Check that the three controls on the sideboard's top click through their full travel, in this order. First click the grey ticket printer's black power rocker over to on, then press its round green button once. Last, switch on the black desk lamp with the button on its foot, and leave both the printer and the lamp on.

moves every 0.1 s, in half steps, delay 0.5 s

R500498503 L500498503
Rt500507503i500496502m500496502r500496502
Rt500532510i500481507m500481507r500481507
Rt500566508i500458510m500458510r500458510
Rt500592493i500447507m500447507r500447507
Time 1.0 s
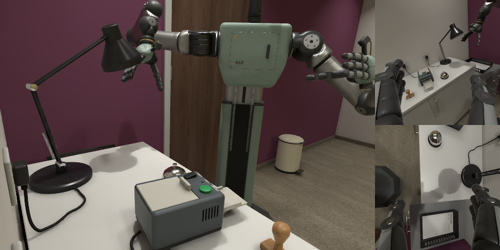C516 R461526479500590457428470438126t500425645i523574647m500574647r477574647e435479575 L599509422401507486489530595126t500576645i523426647m500426647r477426647e690542494

Rt500592475i500451502m500451502r500451502
Ri500470499m500470499r500470499
Rt500530484i500494500m500494500r500494500
Rt500513492i500497499m500491499r500497499
Rt500506494i500494492m500473488r500494492
Rt500492500i500492473m500477473r500492473
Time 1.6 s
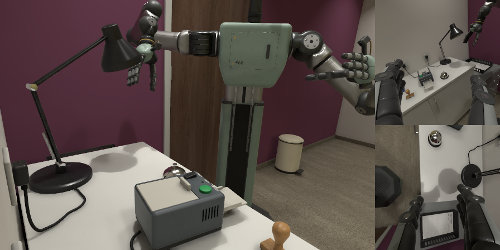C516 R461526479500590457428470438047t500475656i523540656m500540656r477540656e435479575 L599509422401507486489530595126t500576645i523426647m500426647r477426647e690542494

Rt500484500i500497459m500481457r500497459
Rt500480501i500505464m500487460r500505464
Rt500482503i500509478m500486469r500509478
Rt500492500m500497486
Rt500495500i500504497r500504497
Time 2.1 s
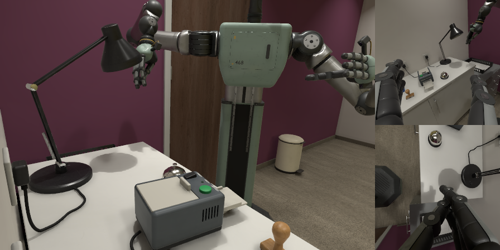C516 R461526479500590457428470438000t500518644i523511654m500528657r477511654e435479575 L599509422401507486489530595126t500576645i523426647m500426647r477426647e690542494

Rt500499499i500502498m500500496r500502498
Rt500499500m500499495 Lt500492504i500504502m500504502r500504502
Rt500500501 Lt500462511i500514506m500514506r500514506
Rm500499498 Lt500429507i500537510m500537510r500537510
Lt500404490i500558507m500558507r500558507
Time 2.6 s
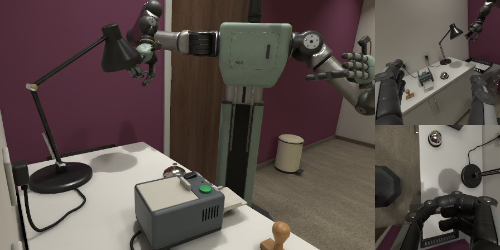C516 R461526479500590457428470438000t500501645i523509610m500513614r477509610e435479575 L599509422401507486489530595126t500576645i523426647m500426647r477426647e690542494

Rt500501501m500498500 Lt500413476i500546504m500546504r500546504
hold
Lt500475486
Lt500491495i500509498m500517498r500509498
Lt500495495i500511491m500525489r500511491
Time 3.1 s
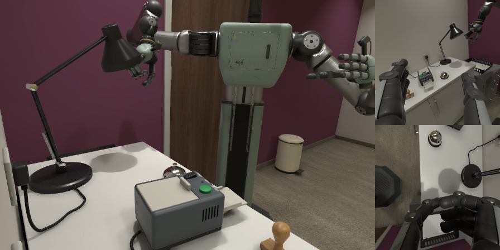C516 R461526479500590457428470438000t500499644i523511608m500513609r477511608e435479575 L599509422401507486489530595092t500548654i523439652m500439652r477439652e690542494

Lt500509500i500509474m500523473r500509474
Lt500516499i500503459m500520457r500503459
Lt500519500i500492463m500514460r500492463
Lt500517503m500514468
Lt500507500i500493492m500502486r500493492
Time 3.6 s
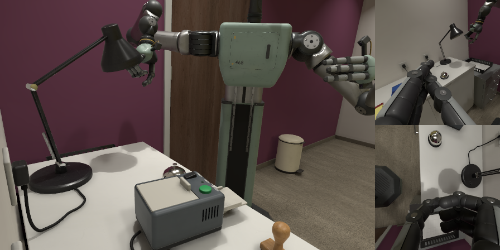C516 R461526479500590457428470438000t500500645i523511608m500511609r477511608e435479575 L599509422401507486489530595000t500481644i523485656m500470658r477485656e690542494

Lt500505500i500497497m500498497r500497497
Lt500502499m500500496
L490506497501496498500t500501500m500501495
L471516488505492494500t500500501
L447528480510486490500m500501498
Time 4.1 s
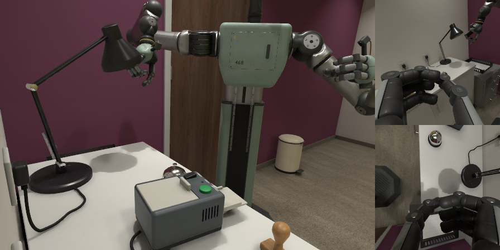C516 R461526479500590457428470438000t500500645i523511608m500511609r477511608e435479575 L599509422401507486489530595000t500498645i523492611m500488616r477492611e690542494

L426538471514482485500
L417542466515478484500m500501500
L413542466516476482500
L414542467518476483500
L413540466518476483500
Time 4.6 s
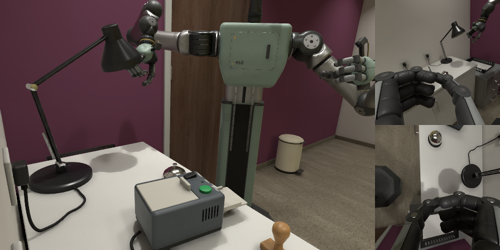C516 R461526479500590457428470438000t500500645i523511608m500511609r477511608e435479575 L596511420402510483487528595000t500501644i523489608m500488609r477489608e689542493

L413540463519476482500
L413538463519476482500
L411538464521476483500
L411538464522476482500
L411536464520476480500
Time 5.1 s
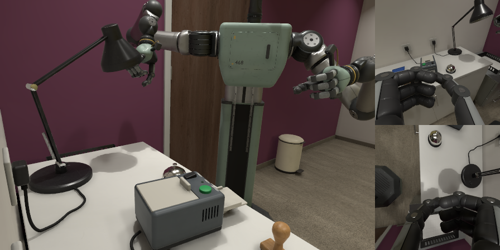C516 R461526479500590457428470438000t500500645i523511608m500511609r477511608e435479575 L575522411409527468472517594000t500500645i523489608m500488608r477489608e677545482

L410534463520476480500
L411536464522476482500
L411536464522476482500
L415532462520478480500e378454471
L423528466519480482500e375460489
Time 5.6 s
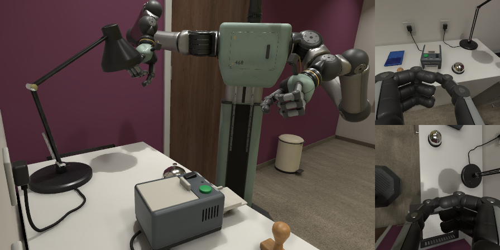C516 R461526479500590457428470438000t500500645i523511608m500511609r477511608e435479575 L551534401423548458455506589000t500500645i523489608m500489608r477489608e656542467

L440524476515484487500e395472502
L458516485510488490500e424480507
L478510493505492494500e454490507
hold
R504498501
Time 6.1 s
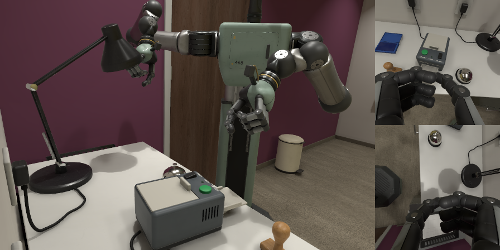C516 R461526479500590457428470438000t500500645i523511608m500511609r477511608e435479575 L527544390443568454438500578000t500500645i523489608m500489608r477489608e626531455

hold
L502498501
hold
hold
L503494502
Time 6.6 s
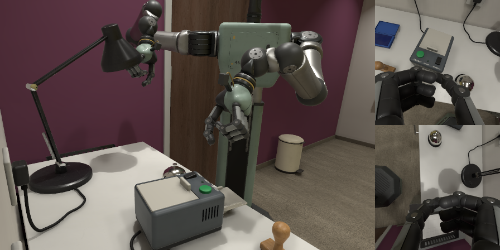C516 R461526479500590457428470438000t500500645i523511608m500511609r477511608e435479575 L517548386453577456431499572000t500500645i523489608m500489608r477489608e609527456

hold
hold
hold
L484512488e484500505
L467528474e474492505
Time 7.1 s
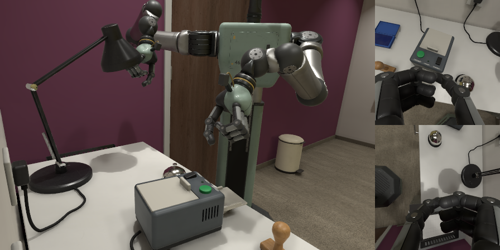C516 R461526479500590457428470438000t500500645i523511608m500511609r477511608e435479575 L517548386453576456430499572000t500500645i523489608m500489608r477489608e609527456

L459540471
L465540470
L477532480
L490522490
L497518498
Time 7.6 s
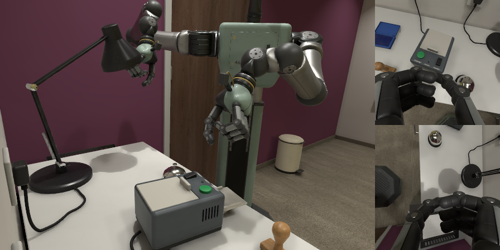C516 R461526479500590457428470438000t500500645i523511608m500511609r477511608e435479575 L516548385453576456430499572000t500500645i523489608m500489608r477489608e608527456

L500516503
L502514504
L502512501
L502512501
L503512502
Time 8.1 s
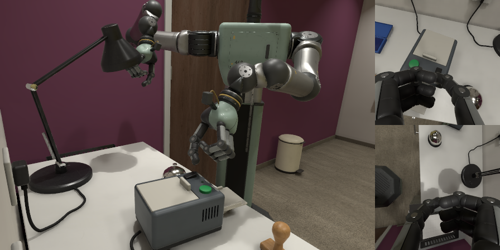C516 R461526479500590457428470438000t500500645i523511608m500511609r477511608e435479575 L507558378454577456431499572000t500500645i523489608m500489608r477489608e602523456

L503510502t500500501
hold
hold
hold
L504488498t500502502
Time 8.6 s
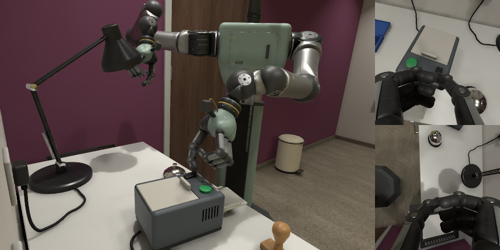C516 R461526479500590457428470438000t500500645i523511608m500511609r477511608e435479575 L507562378453576456431499572000t500500644i523489608m500489608r477489608e602524457

L505474496
L508466486
L514470473t500500499
L523480454
L526492444
L525506448
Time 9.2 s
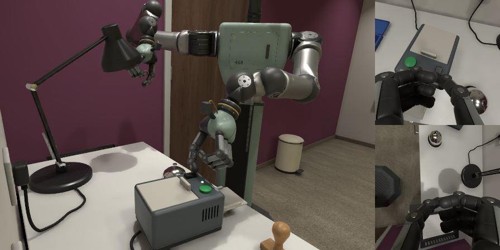C516 R461526479500590457428470438000t500500645i523511608m500511609r477511608e435479575 L507563378453577456430499572000t500499645i523489608m500489608r477489608e602524457

L517516465
L511518483
L506514495
L504512501
L503512502
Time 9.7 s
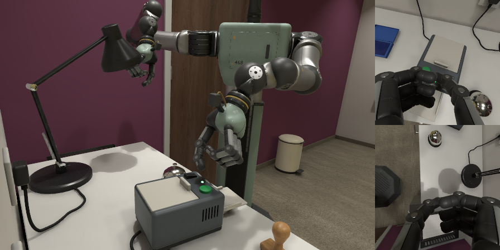C516 R461526479500590457428470438000t500500645i523511608m500511609r477511608e435479575 L511557368453577456431499572000t500500645i523489608m500489608r477489608e601515454

L502510504
L504508505t500500501
L505506504
hold
hold
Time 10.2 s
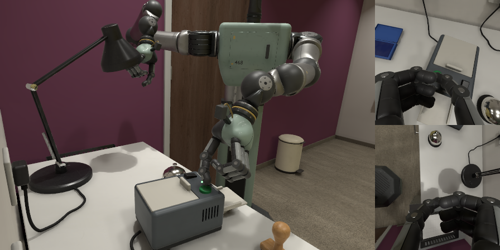C516 R461526479500590457428470438000t500500645i523511608m500511609r477511608e435479575 L513562362453577456431499572000t500500645i523489608m500489608r477489608e598511453

R496508499499492504500e506492512 L508482506t500502501e508494496
R486520499498484509500e512482527 L514456511e522498492
R476528499496476512500e520470536 L525426520t500502501
R471532498495470514500e520472533 L535410530t500501500
R466532494495468516500e511486521 L546406535
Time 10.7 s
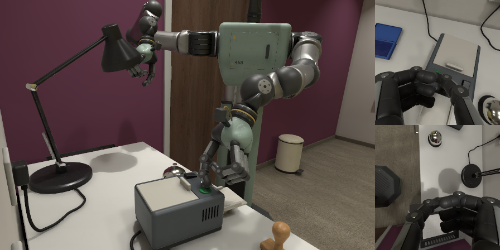C516 R461526479500590457428470438000t500500645i523511608m500511609r477511608e435479575 L513563363453576456431499572000t500499644i523489608m500489608r477489608e598512453

R466530491495468516500 L549414538
R464532487497466518500 L547422537
R464528487497468518500 L541434532t500499500e496502502
R464526485497468518500 L534448524e488500503
R464524485495468519500 L525464520
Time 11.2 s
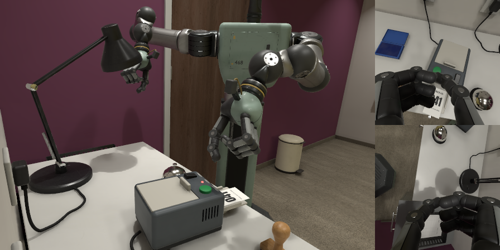C516 R455533478501589455445462426000t500500645i523511608m500511609r477511608e438474582 L519547367453576455430500572000t500500645i523489608m500489608r477489608e606514451

R466522481497468520500 L511480511
R466520479497468520500 L505492506
R466518476498468519500
R464516477498468519500 L502498501
R465514473498468519500
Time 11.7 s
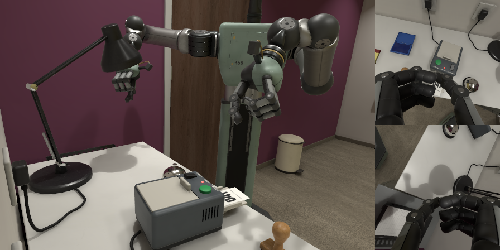C516 R445542474501588452476453415000t500500645i523511608m500511609r477511608e439474583 L529530375453576455430499572000t500500645i523489608m500489608r477489608e609516451

R465514473497468520500
R466514471497468520500
R468512470498470522500
R469512468500470520500
R469510466500468520500
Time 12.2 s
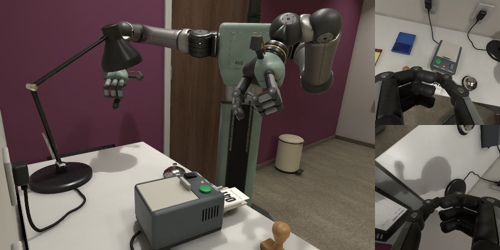C516 R435547467501587450512450414000t500500645i523511608m500511609r477511608e436474578 L530529375453576455430499572000t500500645i523489608m500489608r477489608e608516451

R469510466498468522500
R471510465498470522500
R471510465500470520500
R473510464501470521500
R474510462501468521500
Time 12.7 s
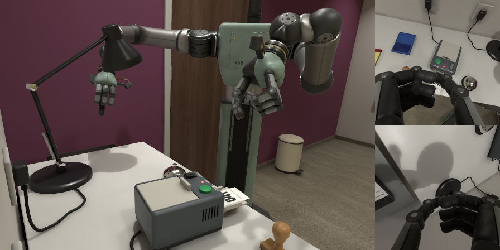C516 R425552458500586449545454423000t500500645i523511608m500511609r477511608e433477570 L530529375453576455430499572000t500500645i523489608m500489608r477489608e608515451

R477510462501470521500
R478512460501470521500
R479512461501470521500
R482512461501468521500
R483512459501470521500
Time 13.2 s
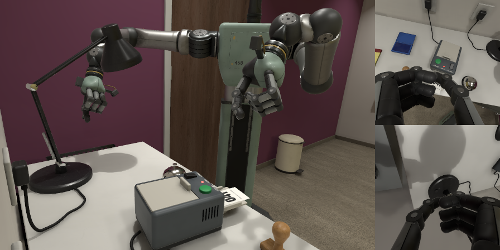C516 R417555448499586449573466441000t500500645i523511608m500511609r477511608e430481559 L530529375453576455430499572000t500500645i523489608m500489608r477489608e608515451

R487512462501474521500
R490512467503476520500
R494508475502480514500
R497504485501488508500
R499500494501494506500
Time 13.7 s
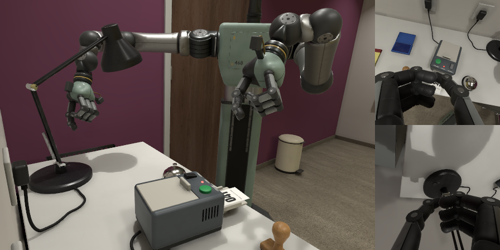C516 R410559437497586449592482465000t500500645i523511608m500511609r477511608e429487547 L530529375453576455430499572000t500500645i523489608m500489608r477489608e608515451

hold
hold
hold
hold
R503496502 L504498505
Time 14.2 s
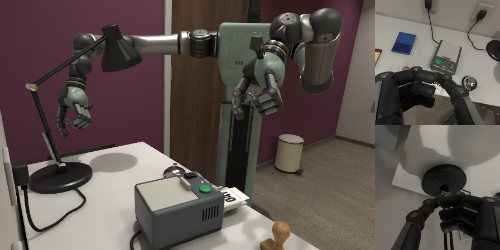C516 R407562429495586450598495482000t500500645i523511608m500511609r477511608e429492538 L530529375453576456430499572000t500500645i523489608m500489608r477489608e608515451

R505494504
hold
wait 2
R501518493
R502540484
R502552481e504518468
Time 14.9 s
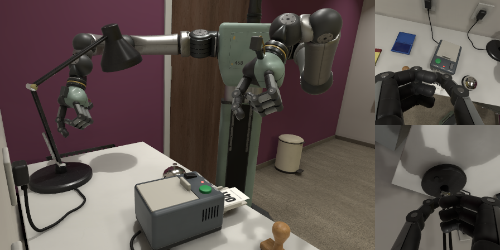C516 R408562429495586450598496482000t500500645i523511608m500511609r477511608e429492538 L530529376453576456430499572000t500500645i523489608m500489608r477489608e608516451

R501554483e504516465
R500546487
R502538494
R502528501
R503518502
R503512502
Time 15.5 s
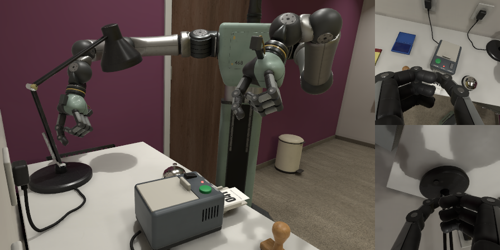C516 R408569426495587450598496482000t500500645i523511608m500511609r477511608e430494534 L530529376453576455430499572000t500500645i523489608m500489608r477489608e608516451

R503510500
R502510501
R503510502
R502506504
Rt500499500 L503498502
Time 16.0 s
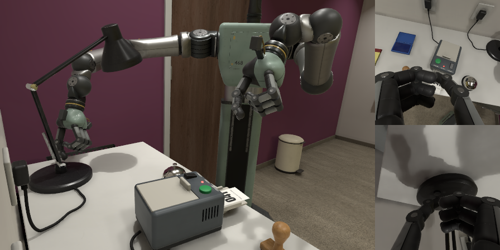C516 R407579425495586450598496482000t500500645i523511608m500511609r477511608e430497531 L530529376453576455430499572000t500500645i523489608m500489608r477489608e608516451

hold
hold
R504480508
R503454512t500498501
R500424520
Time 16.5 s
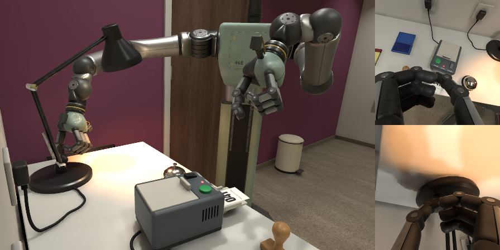C516 R407582424495586449598496482000t500501645i523511608m500511609r477511608e431498530 L530529376453576455430499572000t500500645i523489608m500489608r477489608e608516451

R501404528t500499500
R500400536
R498402539
R498412539t500501500
R499424534
R499440527
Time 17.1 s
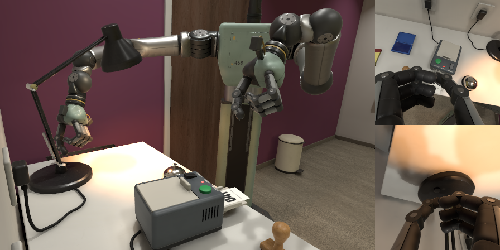C516 R407573426495586450598496482000t500500645i523511608m500511609r477511608e430495534 L530529375453577456430499572000t500500645i523489608m500489608r477489608e608516451

R501458518
R503478510
hold
hold
Rt500499500i500500501r500500501
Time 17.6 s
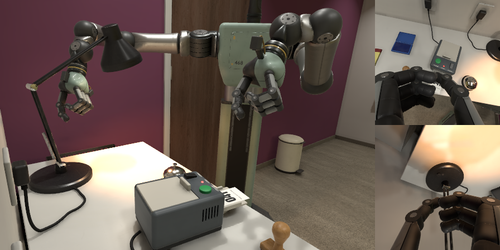C516 R406549436494586450598496482000t500500645i523511608m500511609r477511608e429487544 L530529376453576456430499572000t500500645i523489608m500489608r477489608e608516451

Rt500489505i500503512m500504511r500503512
Rt500464508i500520531m500520530r500520531
Rt500446506i500546537m500547537r500546537
Rt500437497i500556525m500556526r500556525
Rt500452493i500540509m500541509r500540509
Rt500469492
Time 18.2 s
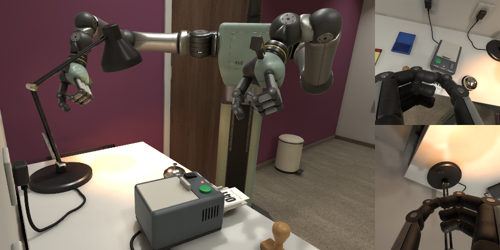C516 R406544438495586450598496482000t500500645i523511608m500511609r477511608e429486546 L530529376453576456430499572000t500500645i523489608m500489608r477489608e608516451

Ri500509499m500509499r500509499
Rm500505499
Lt500501500i500500501r500500501
Lt500511504i500496511m500497511r500496511
Lt500535508i500480531m500480531r500480531
